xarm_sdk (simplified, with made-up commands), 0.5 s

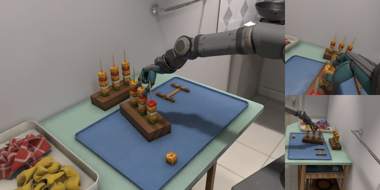R 530 256 140, 0 47 -88, 100 0 0, 13, tips 15 21 104, 16 55 105, 6 38 52. Base. Camera -141 634 578, 75 -42 -51, -51 -86 -5
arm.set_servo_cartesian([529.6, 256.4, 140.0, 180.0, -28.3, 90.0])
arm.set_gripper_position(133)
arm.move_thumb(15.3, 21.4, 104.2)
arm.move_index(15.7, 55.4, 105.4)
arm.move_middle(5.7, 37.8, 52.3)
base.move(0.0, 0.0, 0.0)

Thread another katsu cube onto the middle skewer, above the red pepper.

arm.set_servo_cartesian([530.2, 257.4, 140.8, 180.1, -28.0, 90.0])
arm.set_gripper_position(209)
arm.move_thumb(14.1, 16.0, 104.4)
arm.move_index(16.6, 60.8, 105.8)
arm.move_middle(5.7, 37.9, 52.2)
base.move(0.1, -0.2, 0.0)
